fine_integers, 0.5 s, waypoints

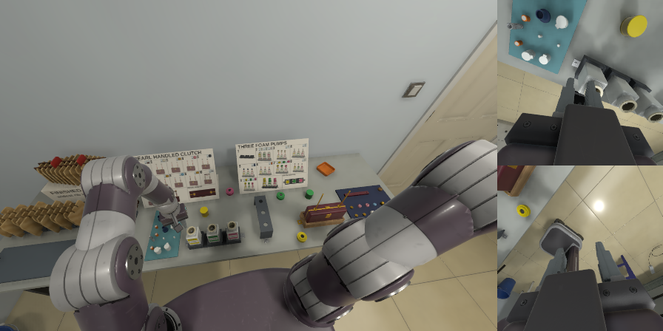R 113 -493 302, 0 0 -100, -64 -76 0, 53. L 435 181 158, -1 -1 -100, 16 -99 1, 22. Base. Camera 20 -21 911, 67 -16 -73, -24 -97 0
11265,-49280,30160,29480,-10765,33,5277,43460,18100,15806,31217,2461,-117,2197,0,0,0

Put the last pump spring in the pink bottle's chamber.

11269,-49223,30183,29471,-10762,29,5277,46862,34116,9469,31219,2951,-60,2197,12,11,-4
